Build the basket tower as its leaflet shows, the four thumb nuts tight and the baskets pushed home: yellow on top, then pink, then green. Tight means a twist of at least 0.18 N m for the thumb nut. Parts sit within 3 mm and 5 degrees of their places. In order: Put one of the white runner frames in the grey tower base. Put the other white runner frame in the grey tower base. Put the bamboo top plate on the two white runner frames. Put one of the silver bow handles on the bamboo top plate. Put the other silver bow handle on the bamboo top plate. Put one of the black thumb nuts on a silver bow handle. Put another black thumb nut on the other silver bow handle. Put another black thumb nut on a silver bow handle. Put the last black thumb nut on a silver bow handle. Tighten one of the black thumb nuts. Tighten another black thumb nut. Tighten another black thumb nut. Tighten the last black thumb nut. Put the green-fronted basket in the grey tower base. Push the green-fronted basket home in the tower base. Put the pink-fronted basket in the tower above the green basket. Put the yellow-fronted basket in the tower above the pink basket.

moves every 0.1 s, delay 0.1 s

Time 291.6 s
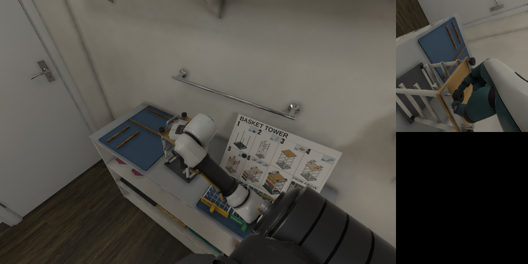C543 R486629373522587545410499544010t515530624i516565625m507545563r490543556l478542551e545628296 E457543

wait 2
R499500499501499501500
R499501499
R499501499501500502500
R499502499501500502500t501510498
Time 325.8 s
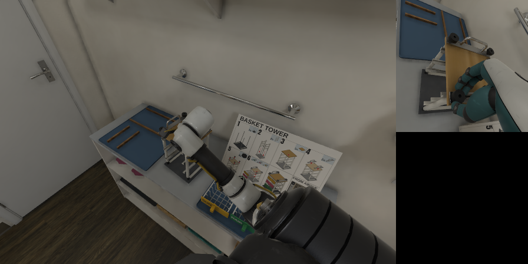C543 R486633374500600501457500590020t515527624i523564625m505562625r490542556l478541551e543626302 E457543

R500499498499449500500i500503500
R500499498499449500500
R499498499499450501500m500502500r500499502l500500502
R498498500499451501500t501506500i500496500m501496500r500498510l501498509
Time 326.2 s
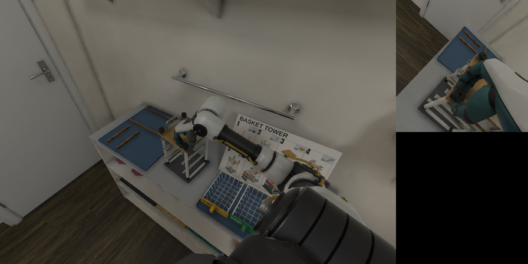C543 R486634374501600500409501541026t514525624i523567625m505566625r490542556l478541551e565608313 E457543

R498498500500451501500
R498498499500451501500
R499498499499466501500t500501500i500501500m500500499
Rt499507498i500498499m500498499r500501499l500500499
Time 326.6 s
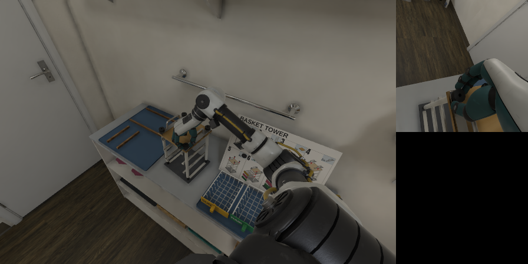C543 R486634374500600500403500476021t516528625i523564625m506563625r490540566l479539560e557605321 E457543

Rt499513496i500496499m500496498r500500497l500500497
R500498498500502500500t500515495i499494498m500494498
R499498498501516500500r500500497l501500497
R499498499501535499500i499494498m499494498r500500497
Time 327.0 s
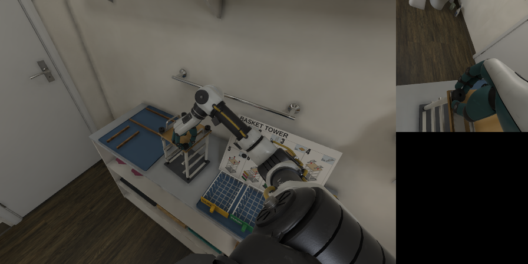C543 R486634374500600500404499472018t516530624i523564625m507563624r490540563l479539557e554605322 E457543

R499498499500546500500t501514496i499495499r500500497l501500498
R499498498500548501500r500500497l500500498
R499498499500549500500m500494498r500500497l500500498
R498498499500550500500
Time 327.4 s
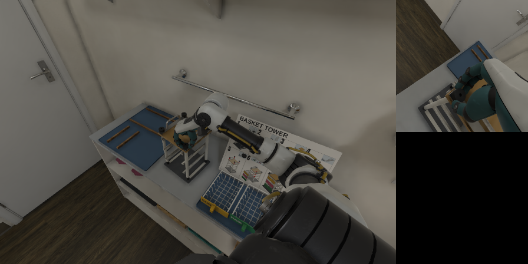C543 R486634374500600500406500534018t515530624i523564625m506563625r491540560l479540555e566604317 E457543

R498498500500551500500r500501498l500501498
R498498500501552500500
R498498500501551499500t502513497
R498498499500538499500t501507498i500498499m500498499
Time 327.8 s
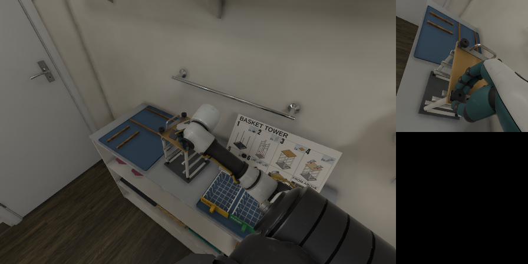C543 R486634374499600500451499587018t516529624i523563625m506562625r491541558l479541552e554620306 E457543

Rt500501500i500501500m500501500r500499501l500499501
R499499501500492499500t500498500i500503500m500502500
R500499500500469499500t500497500i500504501m500503500
R501499499499454499500i500502500
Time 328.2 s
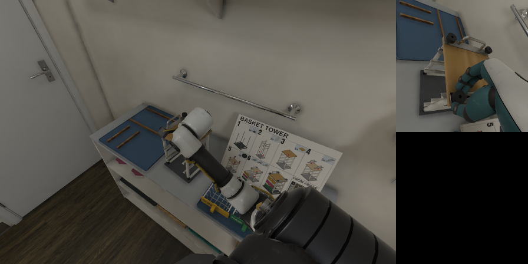C543 R486634374499600501463499593023t515526625i523565625m506564625r491540558l479540553e542627301 E457543

R501499498499449499500
R499499498499448500500i500501500m500502500r500500502l500500502
R498499498499450500500r500500503l500500503
R498498499499451501500t500503500i501499500m500498500r499501507l500499506
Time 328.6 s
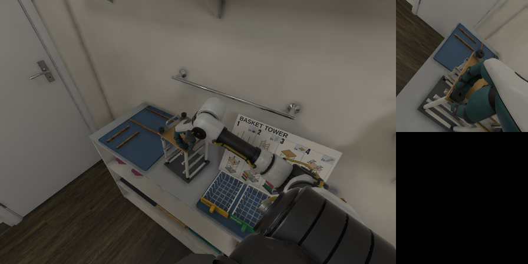C543 R486634374501600500412501547026t515526624i523567625m506567625r491539559l479540554e564609312 E457543

R498498499499451501500t500505500i501496500m500496500
R499498500499450501500t500505500
R498498499500458501500t500504500i500496500m500496500
R498498499500477501500t500503499i499500500m500499500
